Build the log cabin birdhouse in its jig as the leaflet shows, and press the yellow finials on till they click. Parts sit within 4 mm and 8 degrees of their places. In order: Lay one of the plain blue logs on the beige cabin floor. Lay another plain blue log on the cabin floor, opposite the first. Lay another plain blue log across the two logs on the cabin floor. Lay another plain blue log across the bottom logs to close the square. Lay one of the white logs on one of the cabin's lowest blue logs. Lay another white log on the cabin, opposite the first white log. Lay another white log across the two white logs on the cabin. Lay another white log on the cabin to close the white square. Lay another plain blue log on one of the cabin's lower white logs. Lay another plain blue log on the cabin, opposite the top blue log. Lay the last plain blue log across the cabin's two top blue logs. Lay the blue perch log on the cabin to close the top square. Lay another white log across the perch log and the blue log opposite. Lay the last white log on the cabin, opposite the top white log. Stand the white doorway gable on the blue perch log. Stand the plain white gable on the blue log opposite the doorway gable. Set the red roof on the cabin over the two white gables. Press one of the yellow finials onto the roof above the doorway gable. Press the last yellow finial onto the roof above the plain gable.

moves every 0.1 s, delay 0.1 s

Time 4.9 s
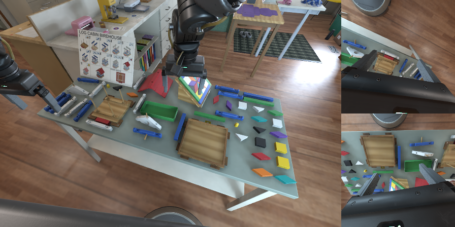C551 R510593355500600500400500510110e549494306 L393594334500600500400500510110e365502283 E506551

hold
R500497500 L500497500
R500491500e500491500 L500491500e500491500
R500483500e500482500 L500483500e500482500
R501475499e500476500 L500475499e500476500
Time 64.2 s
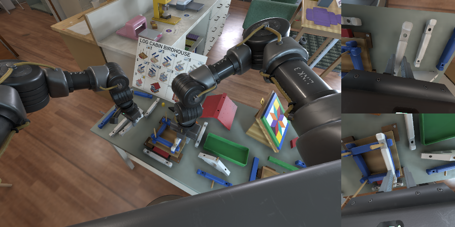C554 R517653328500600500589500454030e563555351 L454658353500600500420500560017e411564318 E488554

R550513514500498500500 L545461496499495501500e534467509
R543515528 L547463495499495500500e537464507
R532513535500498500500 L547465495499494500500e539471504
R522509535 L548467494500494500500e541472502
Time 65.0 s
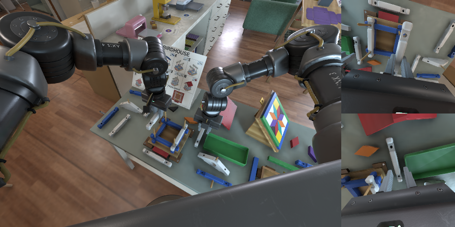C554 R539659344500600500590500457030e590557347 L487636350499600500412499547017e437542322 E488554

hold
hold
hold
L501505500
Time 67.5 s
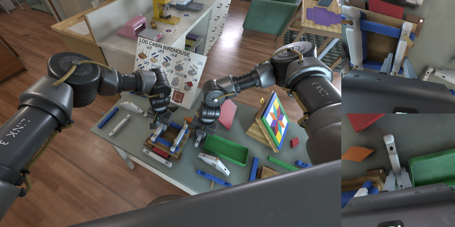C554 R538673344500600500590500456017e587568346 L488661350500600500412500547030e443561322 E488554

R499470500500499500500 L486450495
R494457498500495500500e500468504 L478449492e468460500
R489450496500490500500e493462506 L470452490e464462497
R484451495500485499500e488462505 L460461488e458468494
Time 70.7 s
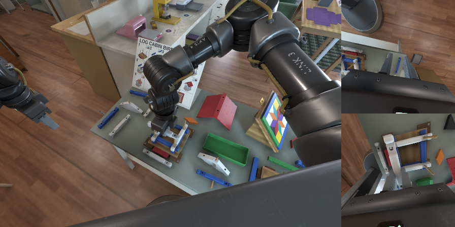C554 R495638330500600500547500588017e544539348 L398610320500600500412500547030e361522276 E488554

R501513499
R501513500
R500518500
R500524500
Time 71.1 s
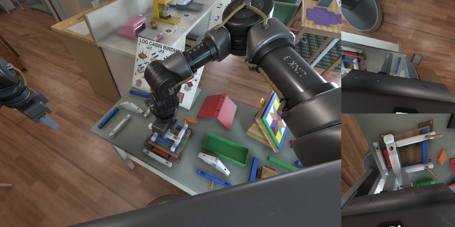C554 R495643329500600500547500588017e544543348 L399610320500600500412500547030e361522276 E488554

R500530499
R500532500
R500528500e495520499
R501522500
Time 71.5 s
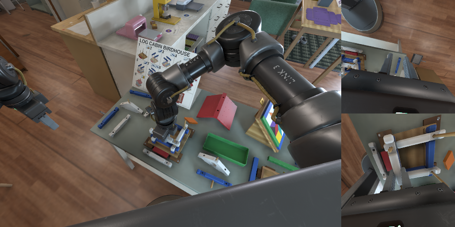C554 R495654329500600500547500588017e543552348 L399610320500600500412500547030e361522276 E488554

R501511500
R500504499
hold
hold
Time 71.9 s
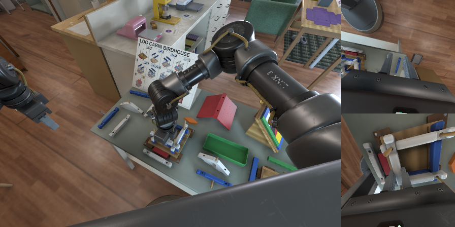C554 R495660330500600500547500588017e542556348 L399610320500600500412500547030e361522276 E488554

R500502500500500500513
hold
L500500500
hold
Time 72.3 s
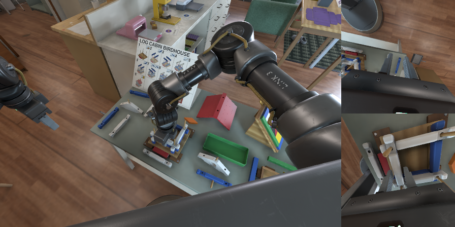C554 R495660329500600500547500588030e542557348 L399610320500600500412500547030e361522276 E488554

R500490500
R502474500
R506458502
R514450505
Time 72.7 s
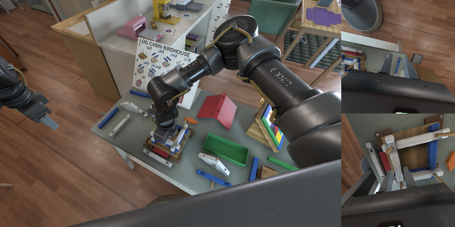C554 R495654329500600500547500588030e543553348 L399610320500600500412500547030e361522276 E488554

R524450509
R536457513e543461500
R546467516e554469499
R552474519e559476496
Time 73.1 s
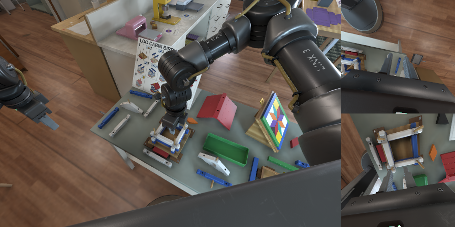C554 R506635334500600501547499588030e554538349 L399610320500600500412500547030e361522276 E488554

R554479519e561482493
R555480520e561485489
R554480519e560485485
R554480519e557486481
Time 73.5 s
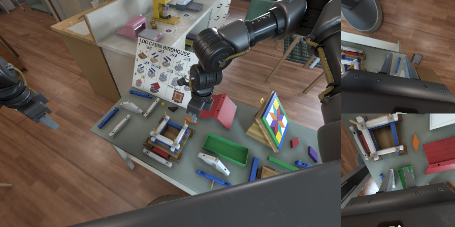C554 R528626342500600500547500588030e579529347 L398610320500600500412500547030e361522276 E488554

R554480519e555488478
R554479520e553492476
R554480520e549492474
R554480520e544493473
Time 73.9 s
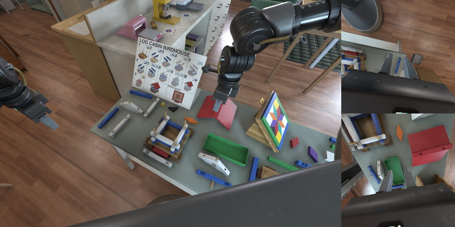C554 R549618350500600500547500588030e601525338 L399610320500600500412500547030e361522276 E488554

R549481518e537495475
R542484515e529497479
R528490510
R513495505
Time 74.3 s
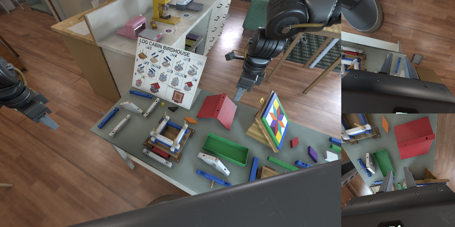C554 R568611357500600500547500588030e617523328 L398610320500600500412500547030e361522276 E488554

hold
hold
R500500500
hold
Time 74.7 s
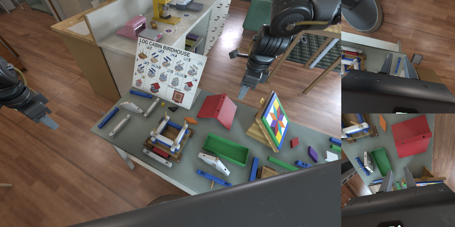C554 R570610357500600500547500588030e619523327 L399610320500600500412500547030e361522276 E488554

B500500505
B500500515
B500500527
R497499500 L498501499 B500500538
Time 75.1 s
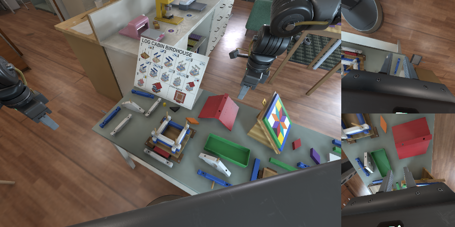C554 R570610357500600500547500588030e619523326 L398610320500600500412500547030e361522278 E488554

R497499500500500500500 B500500548
L498500499 B500500557
R499500500 B500500565
L499499499 B500500572
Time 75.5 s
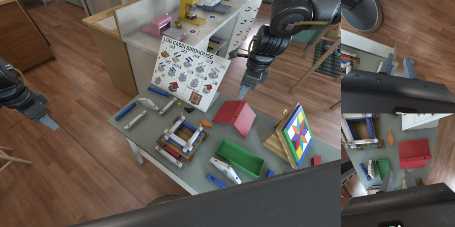C554 R569610357500600500547500588030e621523324 L398610320500600500412500547030e362522279 E488554

L499500499500499500500 B500500577
B500500581
R499499500 B500500583
B500500586
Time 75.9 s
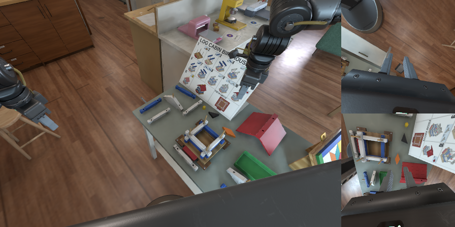C554 R569610358500600500547500588030e622523323 L398610319500600499411500546030e362522280 E488554

B500500584
L500500499 B500500580
B500500577
B500500573
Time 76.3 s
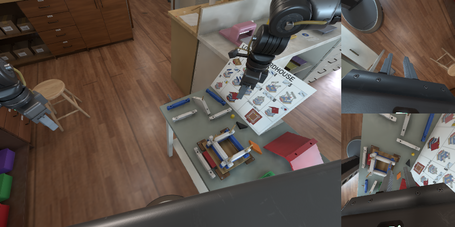C554 R569610358500600500547500588030e621523324 L398610319500600500411500546030e362522280 E488554

B500500566
R501500499 B500500557
L501499500 B500500547
B500500538
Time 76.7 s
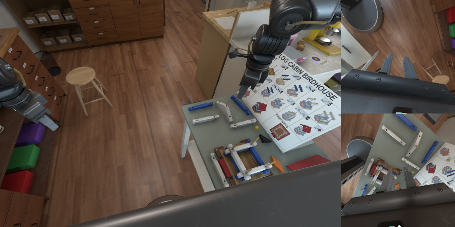C554 R569610358500600500547500588030e619523327 L398610319500600500411500546030e361522276 E488554

L502499501 B500500528
R502500500 B500500516
R502500499 L502500501500501500500 B503500506
B512500501
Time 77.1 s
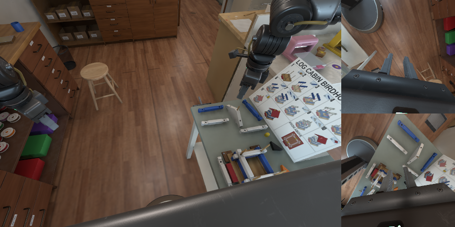C554 R570610358500600500547500588030e619523327 L398610320500600500411500546030e361522276 E488554

L501500501 B527500499
B543500500
B554500499
B558500500
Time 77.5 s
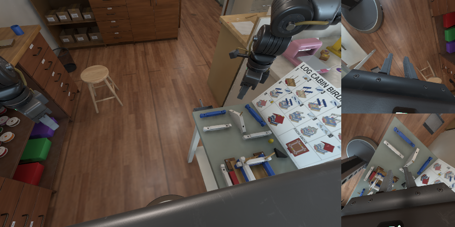C554 R569610358500600501547499588030e619523325 L398610320500600500412500547030e361522275 E488554

B557500500
R501499498 B550500500
B538500500
B522500500
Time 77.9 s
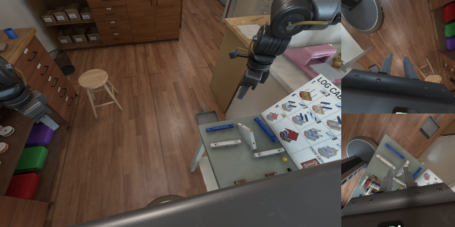C554 R570610357500600500547500588030e619523326 L399611319500600499412500547030e361522275 E488554

B507500498
B500500493
B499500486
B500500477
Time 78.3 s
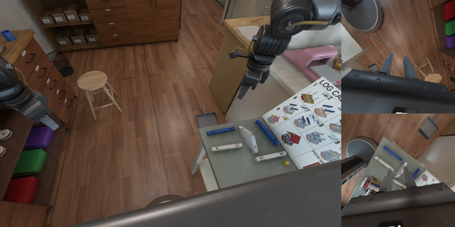C554 R570610358500600500547500588030e619523328 L399610320500600500412500547030e361522276 E488554

R501502502 L501501503 B500500469
L501501504 B500500462
B500500455
B500500448
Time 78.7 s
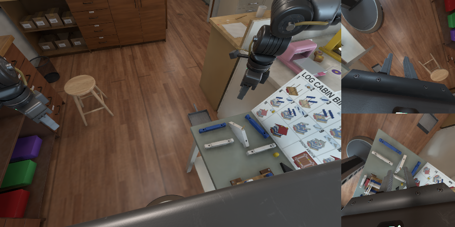C554 R570610357500600500547500588030e619523326 L399611320500600499412500547030e361522276 E488554

R502499498 L501499499 B500500442
B500500437
B500500431
R500500500500501500500 B500500426
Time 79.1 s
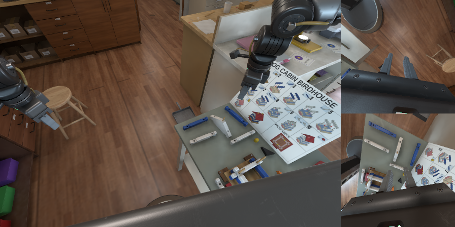C554 R570610357500600500547500588030e617523329 L399610320500600500412500547030e360522273 E488554

B500500422
L501499499 B500500418
B500500415
R501500500 B500500414
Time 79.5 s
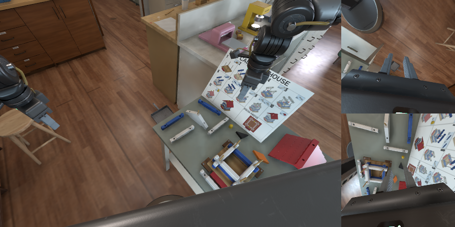C554 R570610357500600500548500588030e616523330 L399610320500600500412500547030e360522272 E488554

B500500413
B500500411
B500500410
B500500412
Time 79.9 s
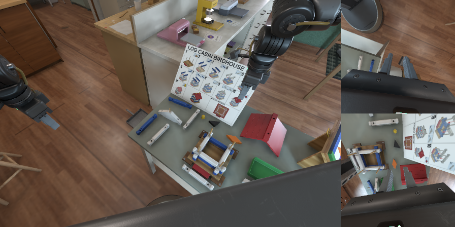C554 R570610357500600500548500588030e616523330 L399610320500600500412500547030e360522272 E488554

B500500414
B500500415
B500500418
B500500420
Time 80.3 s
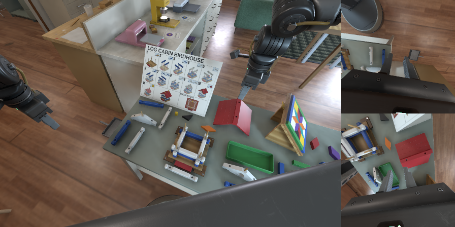C554 R570610357500600500548500588030e616523330 L399610320500600499412500547030e360522272 E488554

B500500425
B500500430
B500500436
L499500499 B500500442
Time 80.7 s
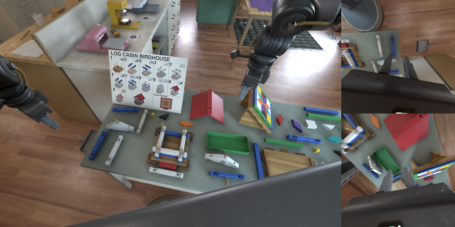C554 R570610357500600500548500588030e617523329 L399610320500600499412500547030e360522273 E488554

R499499500 B500500449
B500500454
R499500500 B500500462
R499500500 L499500499 B500500469
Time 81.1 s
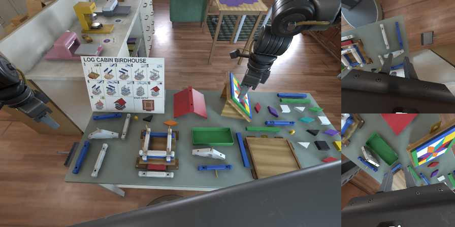C554 R570610357500600500548500588030e618523328 L399610320500600500412500547030e360522275 E488554

B500500477
B500500485
R498499500500499500500 L499500499 B500500493
hold
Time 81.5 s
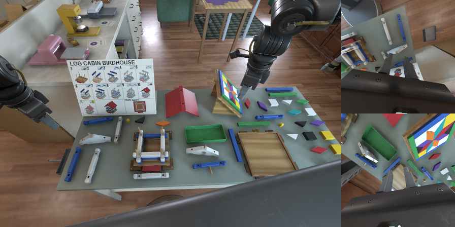C554 R570610357500600500548500588030e619523327 L399610320500600500412500547030e361522276 E488554

hold
hold
hold
R490506491500498500500 L499504499500506500500
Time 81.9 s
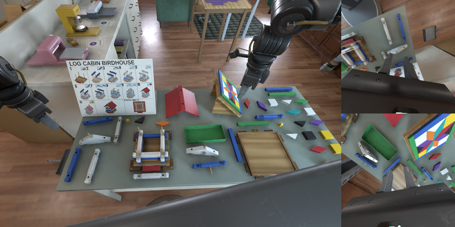C554 R570610357500600500547500588030e619523327 L399610320500600500412500547030e361522276 E488554

R478513482500495500500 L498508497500512500500
R466519474500493500500 L497511496500517500500
R460521470500492500500 L496513496500519500500
R459523468500492500500 L496514496500520500500
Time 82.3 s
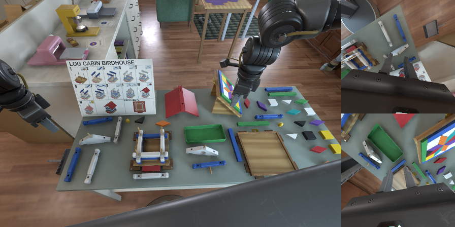C554 R560616350500600500541500591030e615524330 L398613319500600500421500562030e360524276 E488554

R459524467500492500500e462506524 L496514495500520500500
R460523468500492501500 L497512495500519500500
R459523467499491500500 L497513495500520500500
R459523467499491500500 L497513496500520500500e497505499
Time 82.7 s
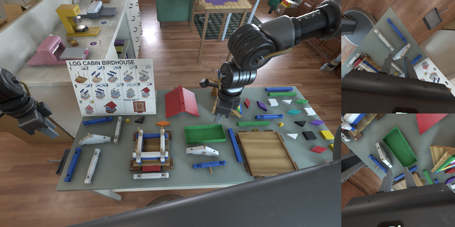C554 R544625337500600501530499595030e600527340 L396619317500600500441500581030e359527276 E488554

R458523468500492500500 L497513496500520500500e497505499
R459523468500492501500 L497513496500519500500e497506499
R460523468500492501500 L497513495500519500500e497505498
R460523467500492501500 L497513495501520500500
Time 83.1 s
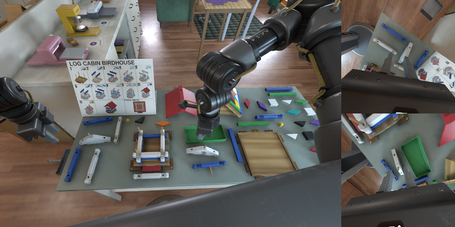C554 R530633325501600500520499598030e577534348 L396624316500600499462501593030e358529275 E488554

R459523467500492500500 L497513496501520500500
R459523468500491500500 L497513496500520500500
R459523468500491500500e435524493 L496513496500520500500
R459523468500492501500e438525488 L497513495500520500500
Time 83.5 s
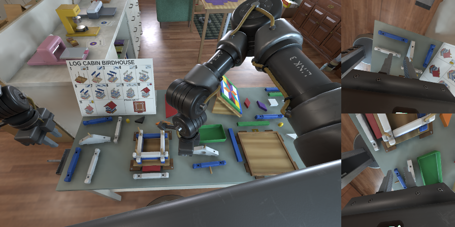C554 R513643312501600500509500600030e550544349 L394629314500600500489500599030e357532275 E488554

R461522469500492500500e443524485 L497513495500519500500
R467520473500493500500e454522485 L497513495500520500500e494518496
R474514479500495500500e466514488 L497512496500519500500
R485509487500497501500 L497513495500520500500
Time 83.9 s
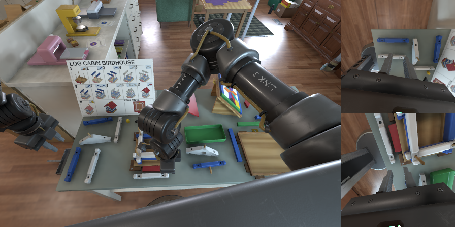C554 R497653299501600500497500600030e527553344 L393635312500600500521500598030e356536274 E488554

L498513496500520500500
L498513496501520500500
L498513496500519500500
L497513495500519500500
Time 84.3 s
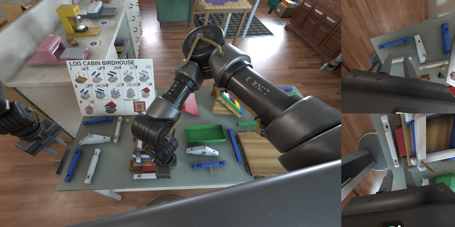C554 R494654297500600500495500600030e522556341 L391640310500600500547500588030e354541273 E488554

L496513496500520500500e496515496
L496513496501520500500e496514495
L497513496501520500500
L497513495500520500500
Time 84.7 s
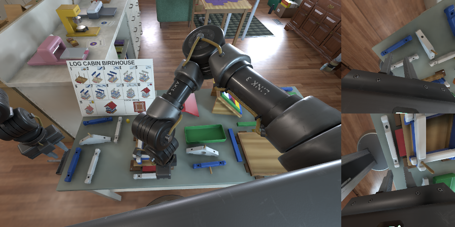C554 R494654297500600500495500600030e523556341 L390645309500600500567500574030e353546272 E488554

L498513495500520500500
L497512496500520500500
R500500500 L497513496500519500500
L497513496500519500500
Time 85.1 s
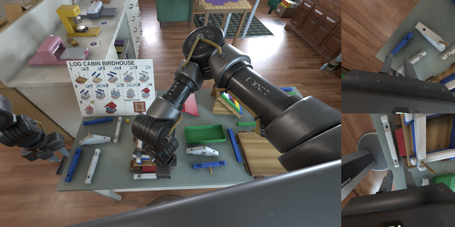C554 R494654297500600500495500600030e523556341 L389651307500600500587500550030e352549271 E488554

L497513495500520500500e496514495
L497513495500520500500
L497513495500519500500
L497511497501517500500
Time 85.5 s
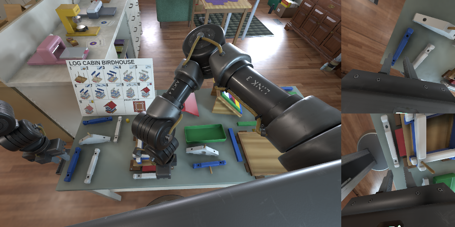C554 R494653297500600500495500600030e523555341 L388656305500600500597500524030e351553270 E488554

L498509497501514500500
L499505498500509500500
hold
L500500500
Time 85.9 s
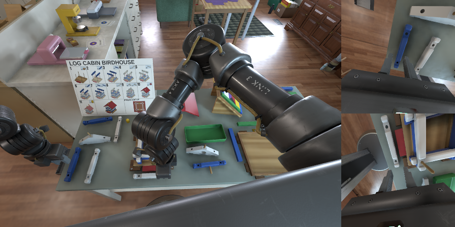C554 R494653297500600500495500600030e523555342 L387659304500600500600500508030e351555269 E488554

hold
hold
R501508497
R501516494
R501524494
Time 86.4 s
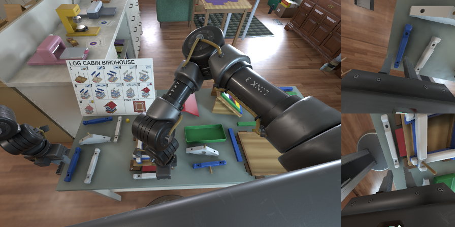C554 R494656296500600500495500600030e522556341 L387659304500600500600500508030e351555269 E488554

R501527498
R501530500499500500500
R501529500
R500526500
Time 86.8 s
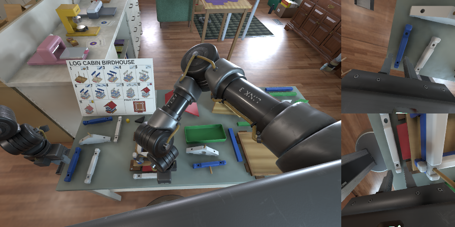C554 R495665295500600500495500600030e523566340 L387659304500600500600500508030e351555269 E488554

R500520500
R500512500e504515497
hold
hold
